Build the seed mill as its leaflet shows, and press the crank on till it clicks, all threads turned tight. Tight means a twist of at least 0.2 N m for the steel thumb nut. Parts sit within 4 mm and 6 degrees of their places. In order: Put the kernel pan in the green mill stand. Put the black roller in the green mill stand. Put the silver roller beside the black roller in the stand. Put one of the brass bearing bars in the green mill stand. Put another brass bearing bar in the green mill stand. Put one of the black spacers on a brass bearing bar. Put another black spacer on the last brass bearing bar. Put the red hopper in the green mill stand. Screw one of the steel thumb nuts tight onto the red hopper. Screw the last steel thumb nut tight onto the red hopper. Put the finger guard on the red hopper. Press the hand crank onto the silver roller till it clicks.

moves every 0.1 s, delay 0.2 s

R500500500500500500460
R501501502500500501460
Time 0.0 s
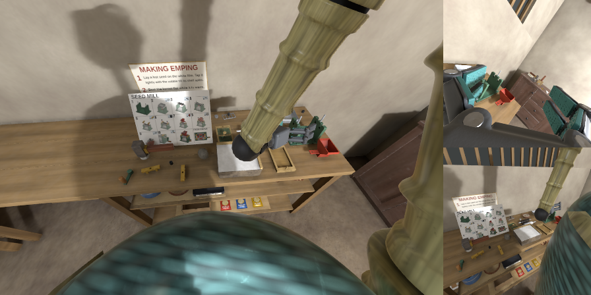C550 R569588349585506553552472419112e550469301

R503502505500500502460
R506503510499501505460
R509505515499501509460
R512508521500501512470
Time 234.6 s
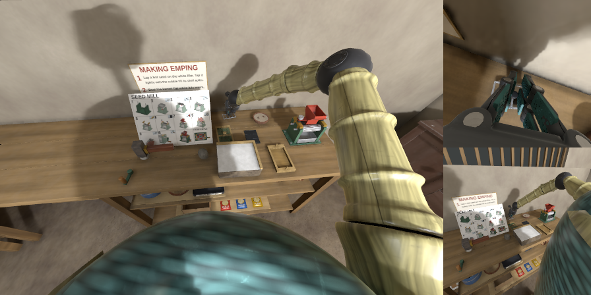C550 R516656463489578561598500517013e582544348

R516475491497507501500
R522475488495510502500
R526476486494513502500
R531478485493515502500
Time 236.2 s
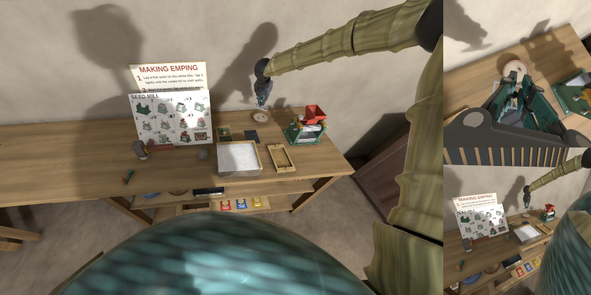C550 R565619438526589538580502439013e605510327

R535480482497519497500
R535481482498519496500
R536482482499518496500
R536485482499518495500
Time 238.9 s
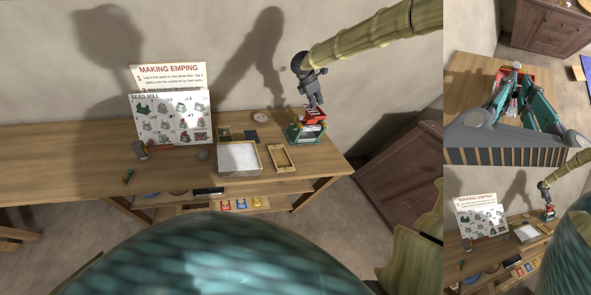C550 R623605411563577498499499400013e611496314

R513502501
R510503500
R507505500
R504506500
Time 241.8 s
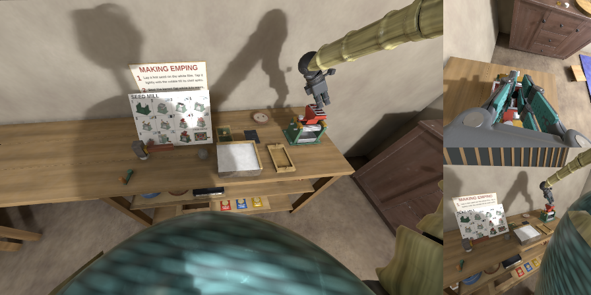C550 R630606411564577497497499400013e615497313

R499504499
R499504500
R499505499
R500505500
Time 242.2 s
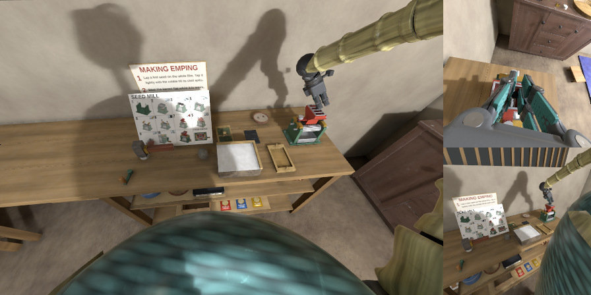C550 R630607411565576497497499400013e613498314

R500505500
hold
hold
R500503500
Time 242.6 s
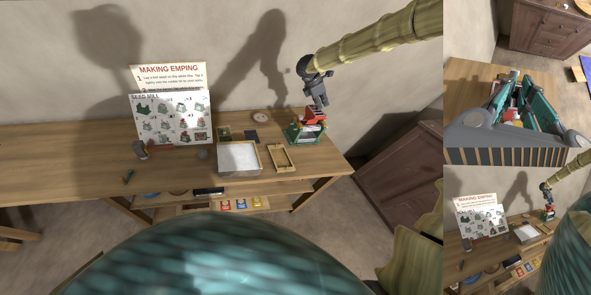C550 R630607411565576498497500400013e614498314

R500501500
R500499500
R500497500
R500495500
R499495500
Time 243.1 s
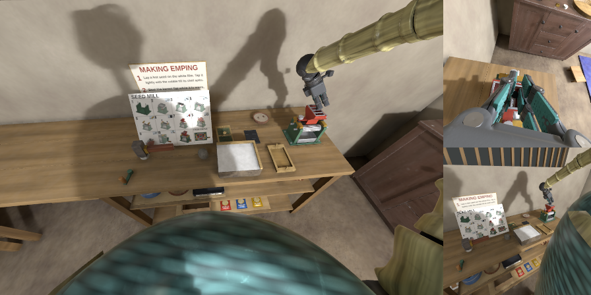C550 R630607411565576497497499400013e613498314

R499496500
R500497500500500499500
R500498500
hold
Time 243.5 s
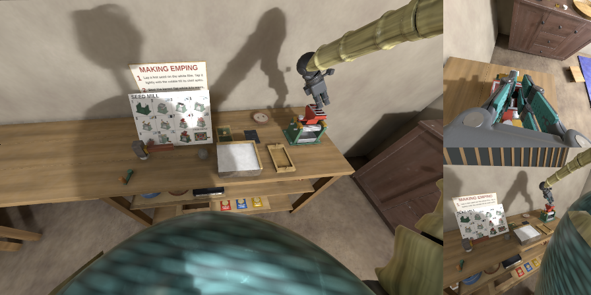C550 R630606411565576497497499400013e613497313

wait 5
R500501500
R500502500
R500503500
R500504500
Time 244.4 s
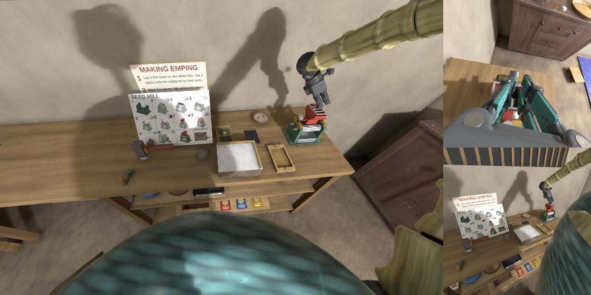C550 R630605411565576497497499400013e613497313

R500504500
R499503500
R499504500499500501500
R500505500
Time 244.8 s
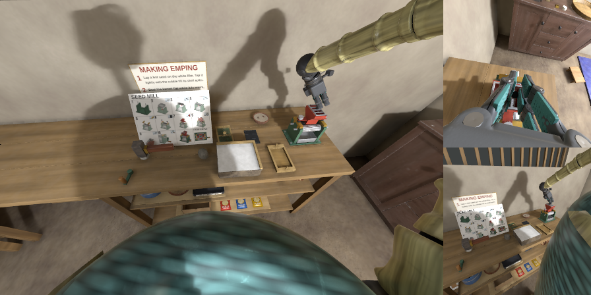C550 R630607411566575497497499400013e613498314

hold
R500504500
hold
hold
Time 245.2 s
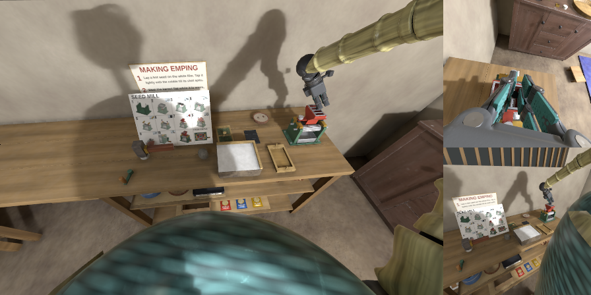C550 R630607411565576497497499400013e614498314

R501504500
R502503501
hold
R501503502
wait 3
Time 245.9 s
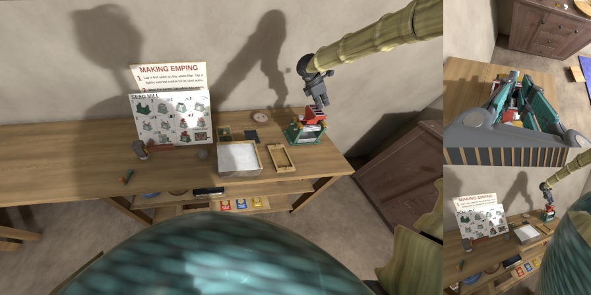C550 R630607411565576497497499400013e614498314

R500504500
R499504500
R498503500
hold
R498503500
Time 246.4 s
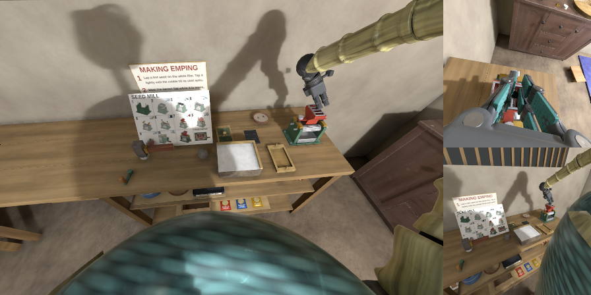C550 R630607411565576497497499400013e614498314

hold
hold
hold
R499503499
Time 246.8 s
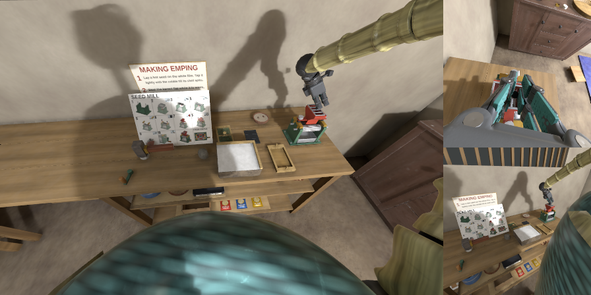C550 R630607411565576497496499400013e613498315

R499503498
hold
R500503497
hold
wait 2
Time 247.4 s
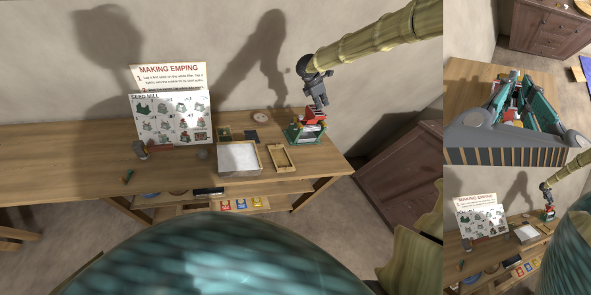C550 R630607411565576498497500400013e613498314

R500503499
R501503499
R502503499
hold
R502503500
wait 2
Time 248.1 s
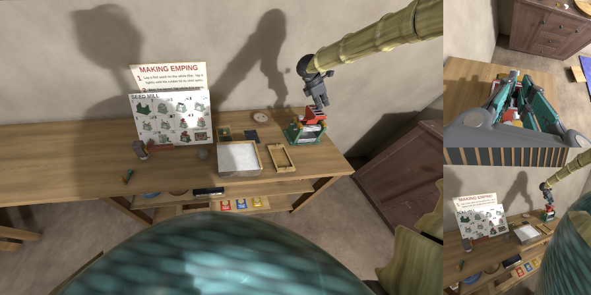C550 R630607411565576498497499400013e614498314

R501502500
R501501500
R501500499499501499500
hold
R500501500499501500500
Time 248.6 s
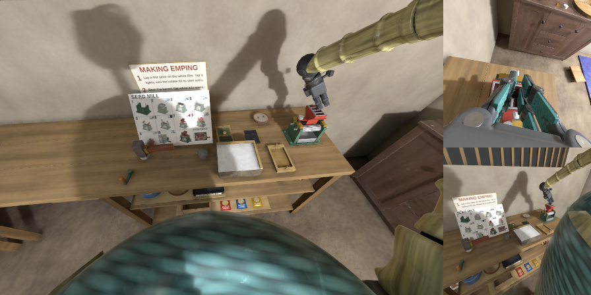C550 R630607411565576497497499400013e614498314

hold
R499501500
R499501499
R499501499
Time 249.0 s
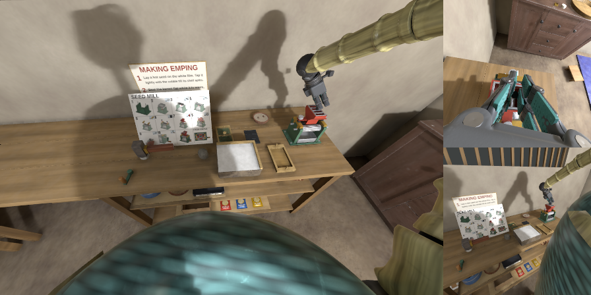C550 R630608410565576495495498400013e613498314

R500501500
hold
hold
hold
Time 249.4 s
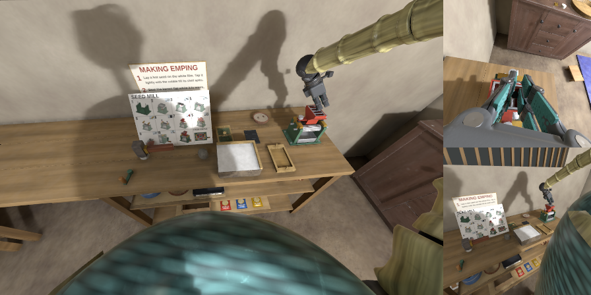C550 R630608410565576495495498400013e613498315

R499501499
R499502499
R500503500
R500504500
R499504500
R499503500
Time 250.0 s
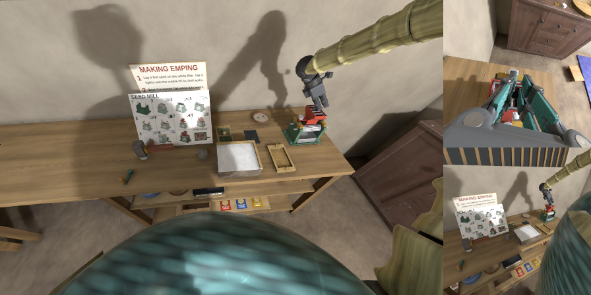C550 R630609410565576495495498400013e613499315

hold
R500501499
hold
hold
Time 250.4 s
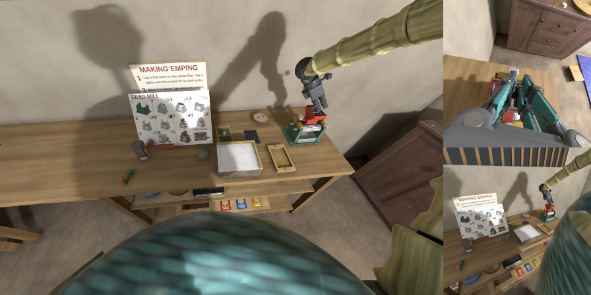C550 R630611410565576495495498400013e613500315

R500502499500500500529
hold
R500500500
hold
R499497500
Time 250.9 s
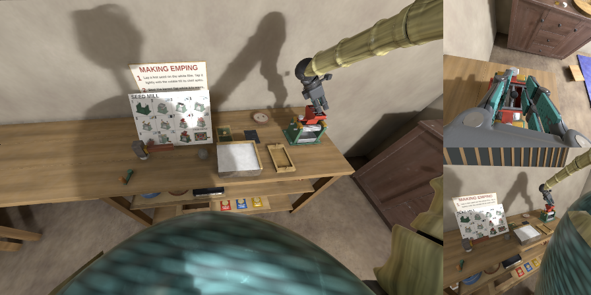C550 R630611410565576495495498400041e613500316

R499494500
R498489500
R495485498499499500500
R490484496496497500500
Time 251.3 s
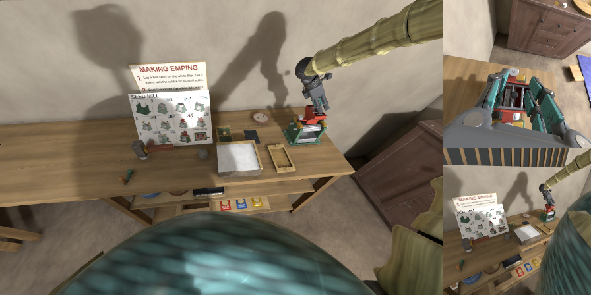C550 R630610410565576495495498400042e613499315

R483484495494494501500
R476487494492492501500
R471491491490490502500
R466495490488489502500
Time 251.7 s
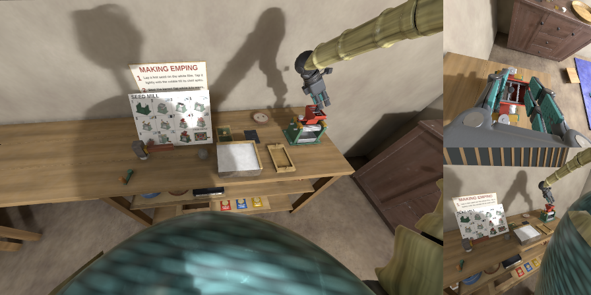C550 R626603409565576495500493400042e612496313

R464498489487488502500
R462501489487487503500
R462503489487487503500
R462503489487487503500
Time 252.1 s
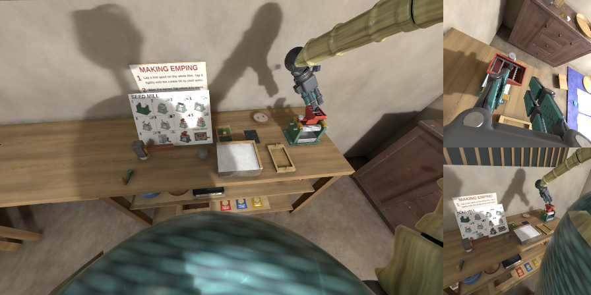C550 R612601405564577493517476404042e608493313

R462505488487487503500
R463506488487487503500
R462508488487487504500
R462509489487487504500
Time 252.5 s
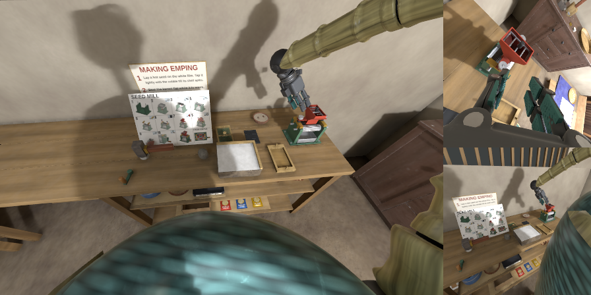C550 R595602400562578490537460416042e604492315

R462510489487487504500
R462510489487486504500
R463510489487486504500
R462510488487487504500
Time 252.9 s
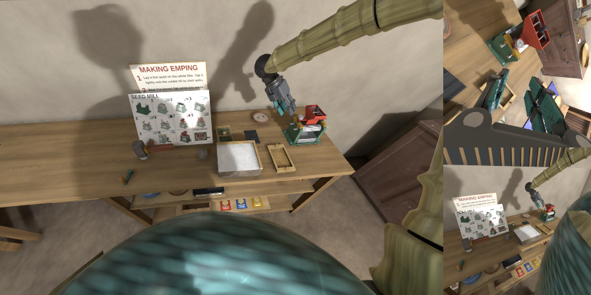C550 R578606395560579487555448435042e599494319

R462510488488487504500
R462509489488487504500
R462509488488487505500
R462510489488486505500
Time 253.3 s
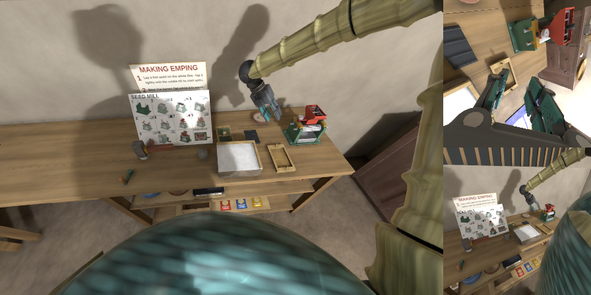C550 R562611390559579485569441459042e593497323

R463510489488486505500
R462510488488487505500
R462510488488486505500
R462510489488486505500
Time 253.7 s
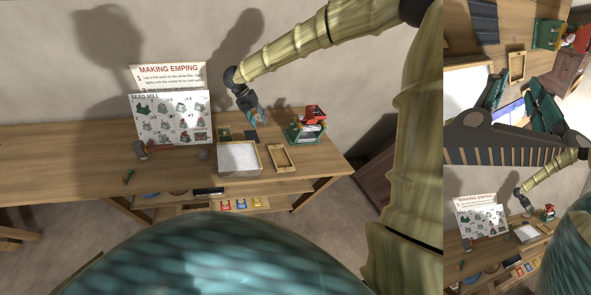C550 R545615385557580482579441486042e586502329

R462510489488487505500
R462510488488487505500
R463510488488486506500
R463510488488486506500
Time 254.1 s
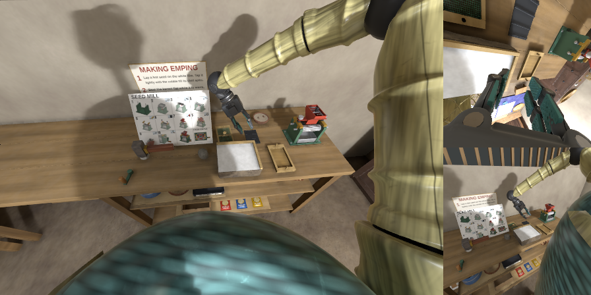C550 R528619380555581479583446513042e579508334

R462509489489486506500
R462510489489486506500
R462510489489486506500
R462510488489486506500
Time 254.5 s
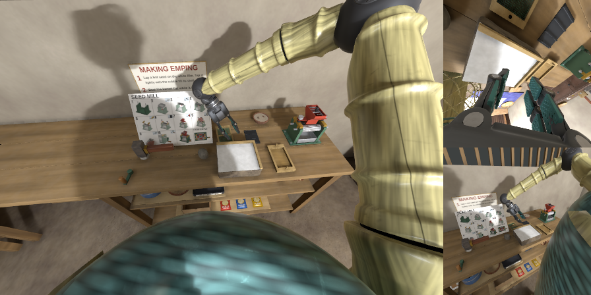C550 R512624375553581476582458540042e571515339

R463509488489487506500
R463510488489487506500
R462510489489486507500
R464509490490486507500
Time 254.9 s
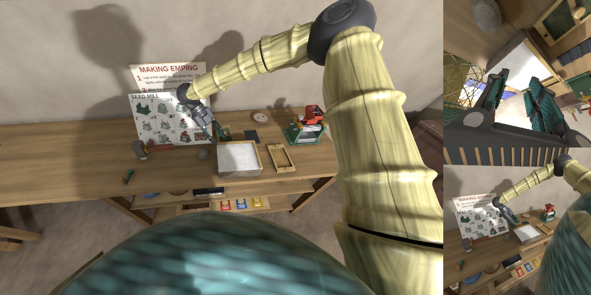C550 R495628370552581473574474562042e562523344

R467509490491488506500
R473507491492490505500
R479506493494492504500
R485504495496495503500
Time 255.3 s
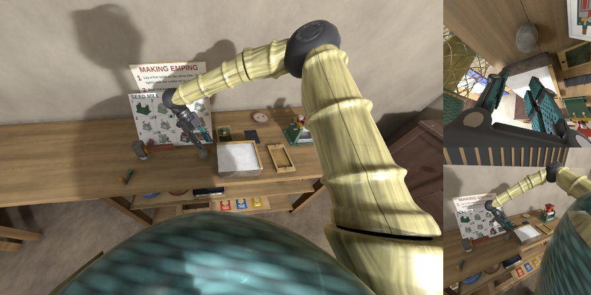C550 R480632365550582471561491579042e553532347

R491502497497497502500
R496500499
R498500499500499500500
hold
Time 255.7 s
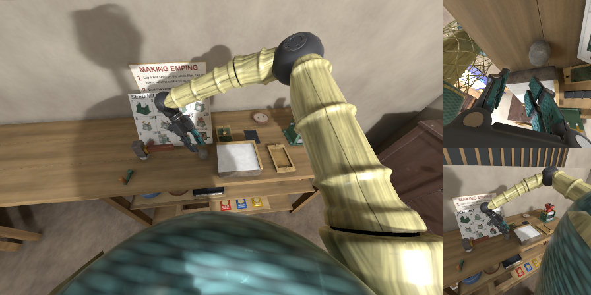C550 R473634363549582469554500584042e548536348

R500500500500500500500
hold
hold
B500500501
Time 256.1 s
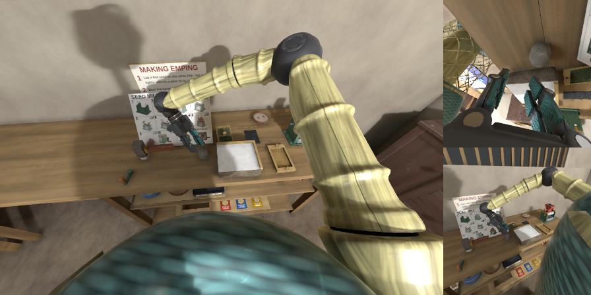C550 R472634363549582469553500585042e548537348

B500500508
B500500520
B500500535
R498500500 B500500548
